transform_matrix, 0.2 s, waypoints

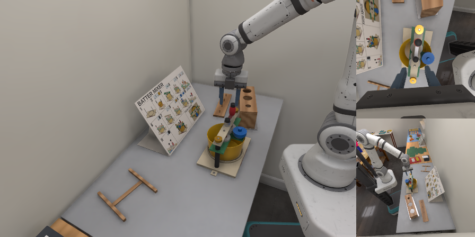R 355 -215 270, 0 0 -100, -98 22 0, 45. Base. Camera 468 514 741, 9 -80 -60, -100 -7 -7
matrix: -0.221 -0.975 0.001 0.355 -0.975 0.221 0.001 -0.215 -0.001 -0.001 -1.000 0.270; gripper: 0.045
base: 0.000 0.000 0.000

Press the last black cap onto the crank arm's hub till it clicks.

matrix: -0.221 -0.975 0.000 0.355 -0.975 0.221 0.002 -0.215 -0.002 0.001 -1.000 0.274; gripper: 0.060
